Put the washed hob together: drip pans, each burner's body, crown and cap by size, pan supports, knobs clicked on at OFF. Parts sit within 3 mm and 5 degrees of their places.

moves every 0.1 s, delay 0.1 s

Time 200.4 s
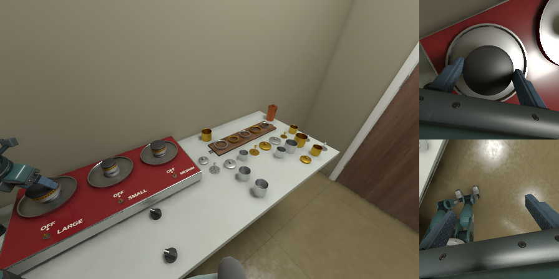C537 R608549297499600500599501489110e633528235 L361614333501594534600500498079e366539243

hold
hold
hold
hold
L500491500
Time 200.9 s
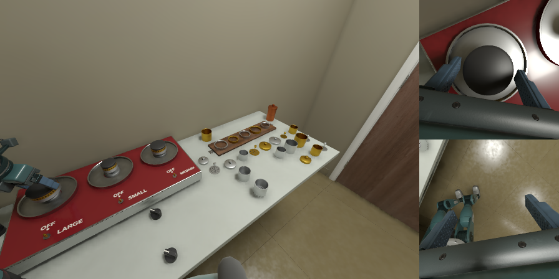C537 R608549297499600500599501489110e633528235 L361614333501594534600500498087e366539243

L500480499500502500460
L501468493498511502460
L502462485495521505460
L503462474494528506460
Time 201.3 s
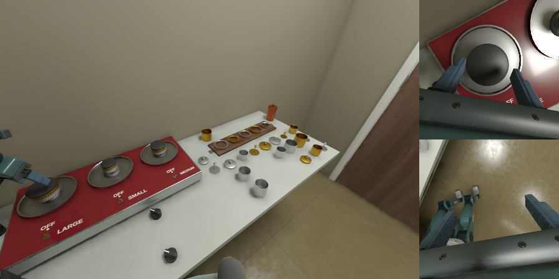C537 R608549297499600500599501489110e633528235 L361604331502595532599502487068e366538241

L505466462494531506460
L505473454495531505466e503487466
L505479450495532504500
L506484447495532503500
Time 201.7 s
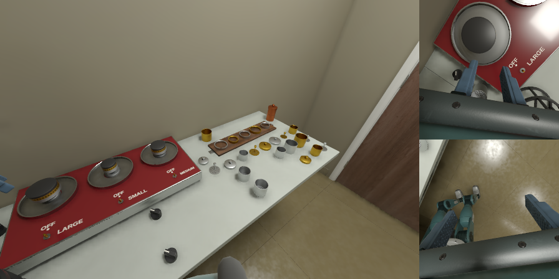C537 R608549297499600500599501489110e633528235 L364590312507597521580508440028e367532226

L506487446495532503500
L506489446496533502500
L506491445496533500500e515493461
L506493445496533500500e516498463
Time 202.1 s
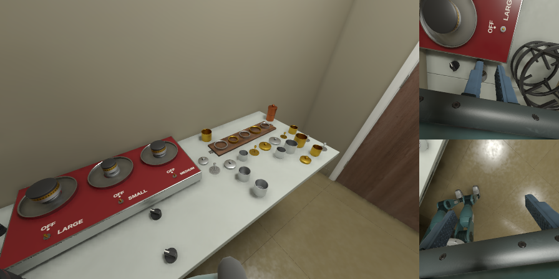C537 R608549297499600500599501489110e633528234 L366585292510599512548506412020e371527213

L506493445496533499500
L506494445497532498500
L506495446497531498500
L505500456498526498500
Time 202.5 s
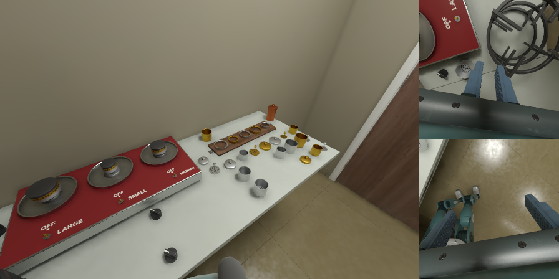C537 R608549297499600500599501489110e633528235 L369582265515599501496501400020e381525193

L504504469498520498500e512505483
L502504483498511498500
hold
hold
